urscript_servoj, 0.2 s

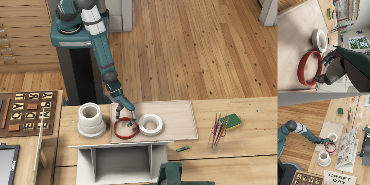R joints -29 46 110 -25 -48, 595 275 61, 51 -23 -83, 42 91 0, 42, tips 16 18 124, 22 75 125, 4 76 125. Torso joints 738. Camera 1578 282 1409, -66 4 -75, 6 100 0
servoj([-0.4997, 0.8019, 1.9224, -0.4338, -0.8435])
rq_move(144)
set_thumb([0.016, 0.018, 0.124])
set_index([0.022, 0.075, 0.125])
set_middle([0.004, 0.076, 0.125])
set_torso([0.738])

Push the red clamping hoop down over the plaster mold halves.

servoj([-0.5005, 0.8604, 1.9041, -0.4746, -0.8423])
rq_move(171)
set_thumb([0.015, 0.023, 0.124])
set_index([0.022, 0.070, 0.125])
set_middle([0.004, 0.068, 0.125])
